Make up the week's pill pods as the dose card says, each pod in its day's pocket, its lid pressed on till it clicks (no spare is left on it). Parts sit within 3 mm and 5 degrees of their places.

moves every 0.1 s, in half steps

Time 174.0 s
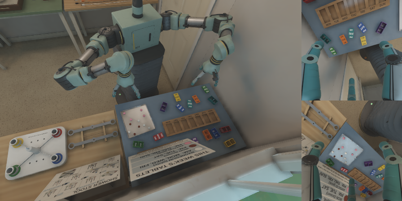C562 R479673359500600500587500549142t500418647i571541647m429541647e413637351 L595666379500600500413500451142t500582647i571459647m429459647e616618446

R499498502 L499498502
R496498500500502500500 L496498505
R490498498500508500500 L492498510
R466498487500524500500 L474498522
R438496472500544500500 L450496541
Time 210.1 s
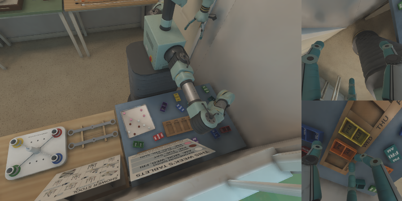C562 R622723344500600499469501595062t500414646i514508647m487508647e570644301 L602665494500600500530500404142t500582647i571459647m429459647e579620559

R540490385500480500500t500502501
R540504378500480500500
R536516394500482500500
R525522422500486500500
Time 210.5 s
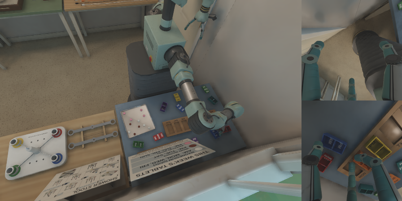C562 R628724326500600500460500591062t500415646i514508647m487508647e566642301 L602665494500600500530500404142t500582647i571459647m429459647e579620559

R513520454
R503514480
hold
R498500499
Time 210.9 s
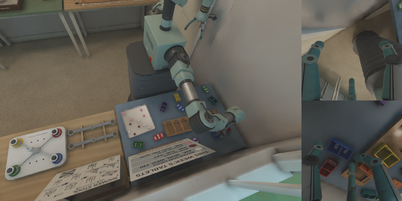C562 R630727322500600500457500590062t500415646i514508647m487508647e567642301 L602665494500600500530500404142t500582647i571459647m429459647e579620559

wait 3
R499504502
R497512501
R497522501
R497526501
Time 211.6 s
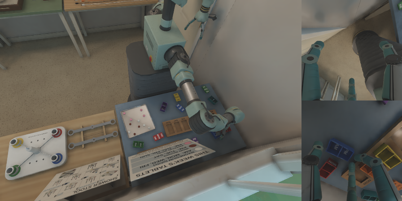C562 R630729321500600500457500590062t500415646i514508647m487508647e568642301 L602665494500600500530500404142t500582647i571459647m429459647e579620559

R497524501
R497518501
R497510501
R497504501
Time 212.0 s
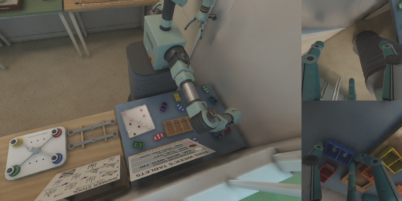C562 R630733321500600500457500590062t500415646i514508647m487508647e569643301 L602665494500600500530500404142t500582647i571459647m429459647e579620559

hold
hold
hold
Rt500508500
hold
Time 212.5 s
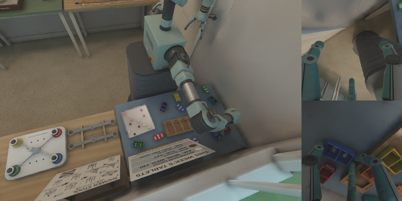C562 R630733321500600500457500590059t500420647i514508647m487508647e569643301 L602665494500600500530500404142t500582647i571459647m429459647e579620559

Rt500510500
Rt500514500
Rt500518499i500499500
Rt500519499i500497500m499498500
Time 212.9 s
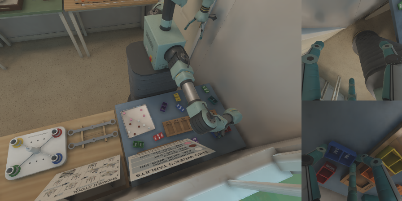C562 R630733321500600500457500590054t500430645i514511647m487512647e569643301 L602665494500600500530500404142t500582647i571459647m429459647e579620559

Rt500521499i499494500m499494499
Rt500520501i499489498m499489497
Rt500519505i499485497m499485497
Rt500514507i499481495m500482495
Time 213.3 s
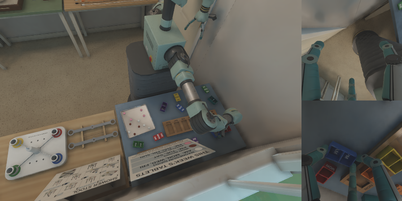C562 R630733321500600500457500590054t500431646i513511648m486511647e569643301 L602665494500600500530500404142t500582647i571459647m429459647e579620559

hold
hold
hold
hold
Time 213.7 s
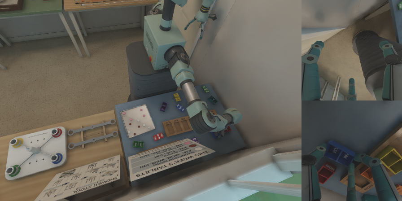C562 R630733321500600500457500590054t500425647i513507647m485507646e569643301 L602665494500600500530500404142t500582647i571459647m429459647e579620559

R497488501
R497478501e493506497
R494452500500492500500e482500497
R485432501500480500500e472492496
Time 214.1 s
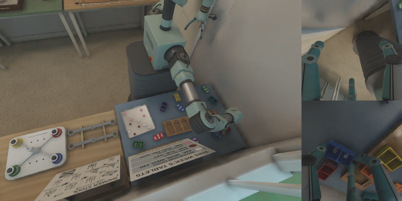C562 R630730321500600500456500590054t500425647i513507647m485507646e568643301 L602665494500600500530500404142t500582647i571459647m429459647e579620559

R467426498499456502500e461480496
R449432498499432502500e446466496
R429454494499406504500e439462498
R417474494498386506500e440460501
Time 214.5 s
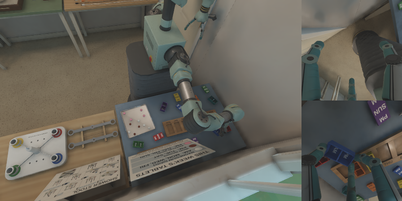C562 R622720320499600499425500567054t500425647i513507647m485507646e560639300 L602666494500600500530500404142t500582647i571459647m429459647e579620559

R409486493498374506500e437458504
R407494492499368508500e436450505
R404498493501366509500e441452510
R404496493503366510500e441448514
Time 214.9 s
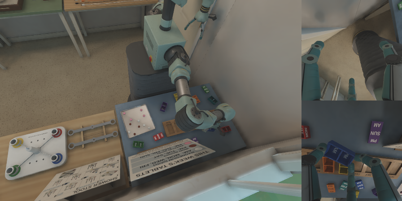C562 R607719319496600496400496501054t500425647i513507647m485507646e549632301 L602665494500600500530500404142t500582647i571459647m429459647e579620559

R404496493503368510500e444444517
R404496493505368510500e447442521
R404496493504368512500e453440523
R405496492504366512500
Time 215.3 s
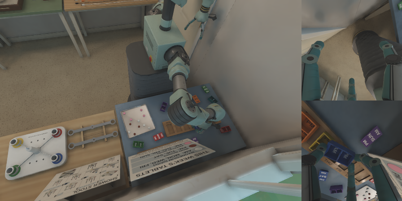C562 R592719317494600495425492434054t500425647i513507647m486507646e540622304 L602665494500600500530500404142t500582647i571459647m429459647e579620559

R405496492506366513500
R407498492506368513500
R410502494508376514500e474442529
R419508495508386512500e483454523
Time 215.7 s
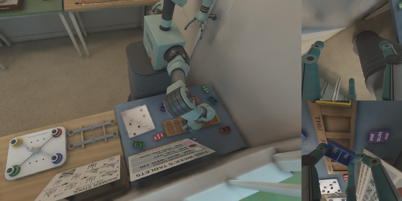C562 R578719316491599492488491401054t500425647i513507647m486507646e534612309 L602665494500600500530500404142t500582647i571459647m429459647e579620559

R433518496506408511500e495474513
R450526496505432508500
R470528499502460505500
R485520501501480503500
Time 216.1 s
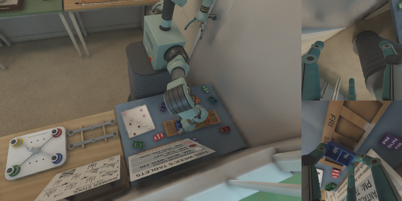C562 R570723315490599491524494403054t500425647i513507647m486507646e534609310 L602665494500600500530500404142t500582647i571459647m429459647e579620559

R493510502
hold
R497500501
hold
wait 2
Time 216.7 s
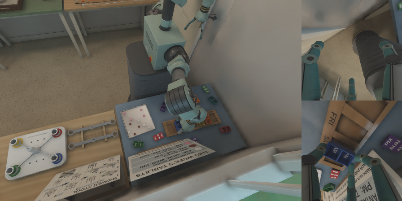C562 R570725315490599491526494404054t500425647i513507647m486507646e535610309 L602665494500600500530500404142t500582647i571459647m429459647e579620559

hold
R499500502499498497500
R501502503500496496500
R501504503
R501506503
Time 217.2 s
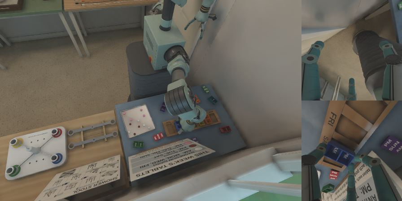C562 R570725315492599491528494404054t500425647i513507647m486507646e534610309 L602665494500600500530500404142t500582647i571459647m429459647e579620559

R499506502501498498500
R499506502
R499504502
R500502504
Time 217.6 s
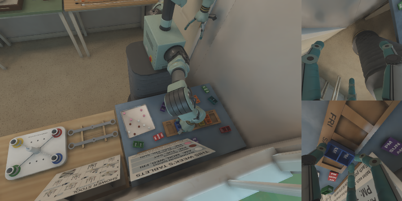C562 R570727315492599491528494404054t500425647i513507647m486507646e535611309 L602665494500600500530500404142t500582647i571459647m429459647e579620559

R500502504
R500502504
R499504504
R497504501503500497500
